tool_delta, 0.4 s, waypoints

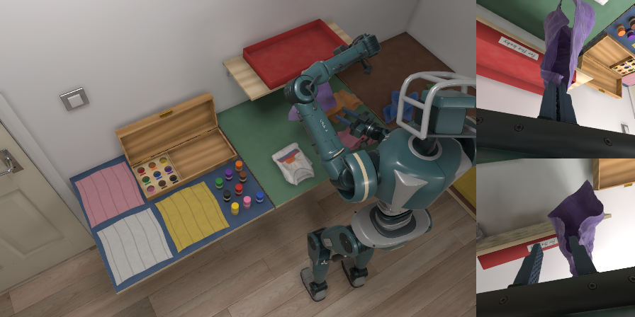R 456 1272 1040, -74 12 66, -66 1 -75, 40. L 354 1052 1089, -46 81 36, -63 0 -78, 2. Base. Camera 1570, 2 84 54, 100 -2 0

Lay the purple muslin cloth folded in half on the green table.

R503509514508491502500 L497492502495499493499 B500500500
